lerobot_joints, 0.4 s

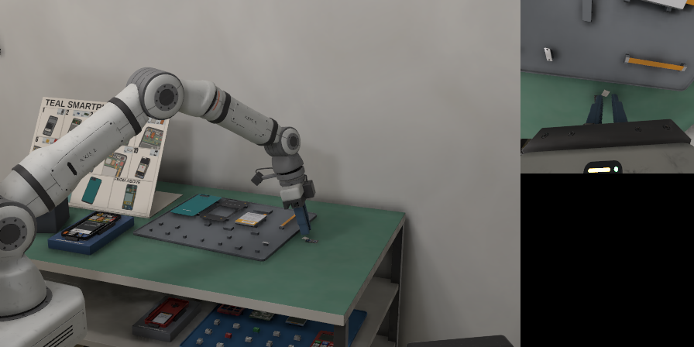R joints 29 54 68 -15 49 58, 668 -387 828, 6 -25 -97, 98 20 1, 16. Torso joints 432. Base. Camera -952 -996 1539, 87 39 -31, 41 -91 -1
{"j1.pos": 29.1, "j2.pos": 54.1, "j3.pos": 67.8, "j4.pos": -14.8, "j5.pos": 48.9, "j6.pos": 58.4, "grip.pos": 14, "t1.pos": 432.4, "forward.pos": 0.0, "left.pos": 0.0, "turn_left.pos": 0.0}

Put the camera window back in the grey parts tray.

{"j1.pos": 34.2, "j2.pos": 59.1, "j3.pos": 54.8, "j4.pos": -1.1, "j5.pos": 65.2, "j6.pos": 51.4, "grip.pos": 23, "t1.pos": 432.4, "forward.pos": 0.1, "left.pos": 0.0, "turn_left.pos": 0.0}
